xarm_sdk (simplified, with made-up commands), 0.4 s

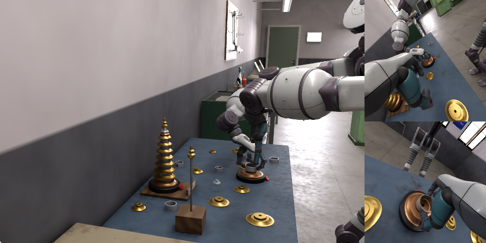R 546 -25 52, -3 1 -100, -95 31 3, 32, tips 22 22 138, 24 94 140, 9 56 79. L 506 308 243, 0 -3 -100, -11 99 -3, 28, tips 24 -24 133, 24 -92 135, 9 -54 93. Base. Camera 452 1531 603, 26 -94 -21, -96 -27 1
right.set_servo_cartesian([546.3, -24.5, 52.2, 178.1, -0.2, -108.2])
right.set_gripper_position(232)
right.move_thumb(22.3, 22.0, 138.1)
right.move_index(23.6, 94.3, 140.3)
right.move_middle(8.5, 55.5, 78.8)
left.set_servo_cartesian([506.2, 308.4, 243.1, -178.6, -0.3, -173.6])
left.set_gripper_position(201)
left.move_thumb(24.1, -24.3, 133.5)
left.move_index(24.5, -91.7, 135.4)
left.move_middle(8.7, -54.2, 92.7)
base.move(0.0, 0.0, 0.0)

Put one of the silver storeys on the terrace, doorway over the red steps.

right.set_servo_cartesian([545.3, -25.3, 39.4, 178.1, -0.3, -108.3])
right.set_gripper_position(124)
right.move_thumb(22.5, 28.9, 136.6)
right.move_index(24.5, 87.0, 138.9)
right.move_middle(8.6, 55.6, 78.8)
left.set_servo_cartesian([506.2, 308.2, 243.4, -178.6, -0.2, -173.6])
left.set_gripper_position(203)
left.move_thumb(24.1, -24.2, 133.5)
left.move_index(24.2, -91.8, 135.5)
left.move_middle(8.7, -54.2, 92.8)
base.move(0.1, 0.1, 0.0)
